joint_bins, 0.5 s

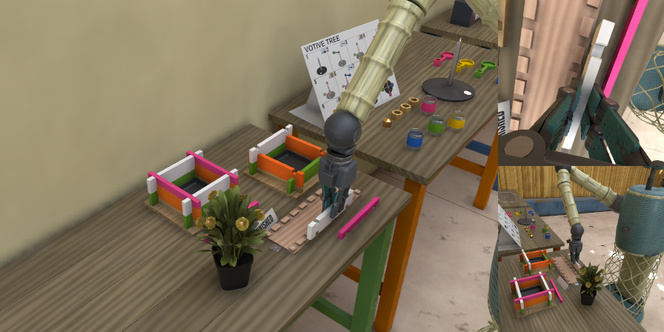R joints 124 28 37 125 -81 -46 -1, 575 -109 70, 0 -1 -100, -99 16 0, 11. Torso joints 648. Base. Camera 224 890 911, 43 -70 -57, -85 -52 0

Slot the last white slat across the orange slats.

138 158 126 102 153 104 67 3 128 128 128 128
